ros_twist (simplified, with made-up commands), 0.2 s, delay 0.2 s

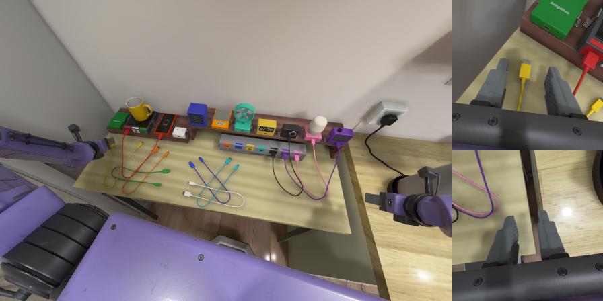R 401 -388 148, 43 5 -90, 12 -99 0, 28. L 395 661 60, 65 40 -65, 53 -85 0, 48. Base. Head 16 57. Camera 117 20 680, 52 15 -84, 28 -96 0

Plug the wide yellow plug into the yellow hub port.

right_twist: {linear: {x: 0.000, y: 0.000, z: 0.000}, angular: {x: 0.00, y: 0.00, z: 0.00}}
right_gripper: {position: 0.029}
left_twist: {linear: {x: -0.003, y: -0.005, z: -0.006}, angular: {x: 0.00, y: 0.00, z: 0.00}}
left_gripper: {position: 0.048}
cmd_vel: {linear: {x: 0.000, y: 0.000}, angular: {z: 0.00}}
head: {pan: 0.00, tilt: 0.00}
